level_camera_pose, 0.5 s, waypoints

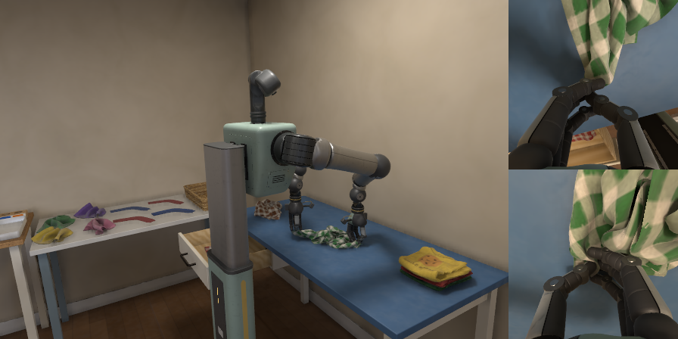R 473 700 1527, 1 100 -1, -47 1 88, 0, tips 0 -4 142, 23 1 143, 0 13 147, -23 0 143. L 184 656 1613, 0 100 0, 3 0 -100, 0, tips 0 -3 140, 23 7 141, 0 -11 149, -23 7 141. Base. Camera 1559, -1 21 98, 100 5 0
R618675632501600499453501588000t500500500i500500500m500500500r500500500 L546664653500600500503500400000t500500500i500500500m500500500r500500500 B500500500

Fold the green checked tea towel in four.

R621665631502600500452501588000t500515491i500496498m500484494r500497499 L549654659501600501500501400000t500488492i500501500m500520491
